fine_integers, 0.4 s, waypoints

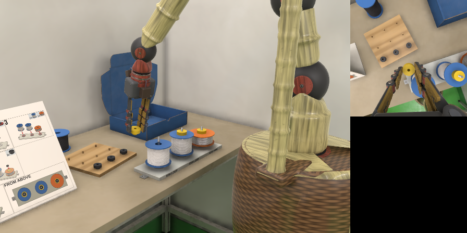R 537 213 157, 21 -1 -98, -11 -99 -1, 36. Base. Camera -512 947 596, 72 -63 -30, -66 -76 1
53700,21260,15684,31164,-1681,3357,3574,0,0,0

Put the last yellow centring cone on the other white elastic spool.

46120,17697,18356,31364,-2004,199,2488,-19,17,2
